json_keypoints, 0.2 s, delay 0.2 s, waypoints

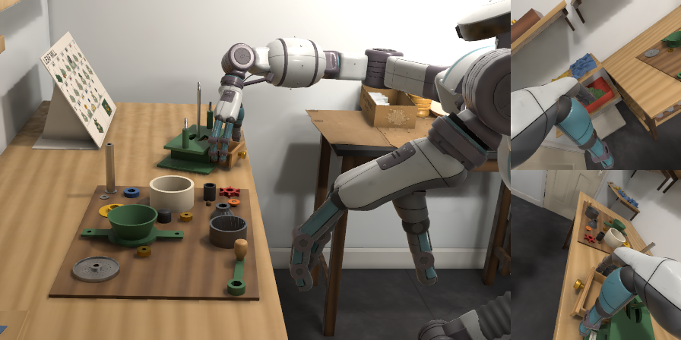R 699 -466 47, 1 -1 -100, 34 94 -1, 113, tips 21 -10 153, 30 124 155, 6 123 155. L 546 602 289, 0 0 -100, -100 0 0, 119, tips 21 13 152, 30 -130 154, 6 -130 154. Base. Camera 714 1248 665, -5 -93 -37, -100 4 5
{"right": {"points": [698.4, -465.3, 167.1, 676.5, -528.9, 47.4, 721.7, -403.6, 46.7], "thumb": [21.4, -10.1, 153.0], "index": [29.7, 123.7, 154.7], "middle": [5.7, 123.3, 154.7]}, "left": {"points": [546.2, 601.9, 409.3, 476.7, 601.9, 289.3, 615.7, 601.9, 289.3], "thumb": [21.4, 13.5, 151.9], "index": [29.9, -129.6, 153.6], "middle": [5.7, -130.1, 154.5]}, "base": [0.0, 0.0, 0.000]}

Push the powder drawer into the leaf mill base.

{"right": {"points": [682.7, -437.3, 201.8, 659.9, -503.7, 82.1, 707.1, -372.9, 81.4], "thumb": [21.4, -14.1, 152.0], "index": [29.7, 129.4, 153.7], "middle": [5.7, 130.0, 154.7]}, "left": {"points": [546.1, 602.0, 409.5, 476.7, 602.1, 289.4, 615.7, 602.1, 289.5]}, "base": [0.0, 0.2, 0.000]}
